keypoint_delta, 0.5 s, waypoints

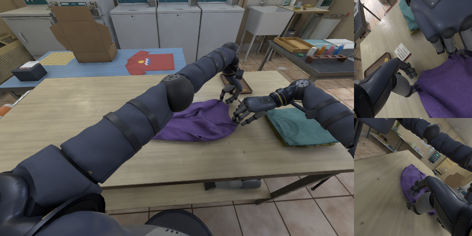R 261 416 351, -38 93 -3, -92 -38 -8, 22, tips 15 28 125, 24 65 125, 6 65 125, -10 41 66, -21 39 60. L 235 421 498, -31 95 -3, -95 -31 -9, 21, tips 15 -29 124, 23 -65 125, 6 -65 125, -10 -40 66, -22 -39 59. Base. Head 18 48. Camera 1306, 0 74 67, 100 0 0

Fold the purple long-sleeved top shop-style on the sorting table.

R494444495531504500536518509t500500500i500500500m500500500r500500500l501500500 L462439487541515500534501506t500500500i500500500m500500500l500500500 B500500500 E500500
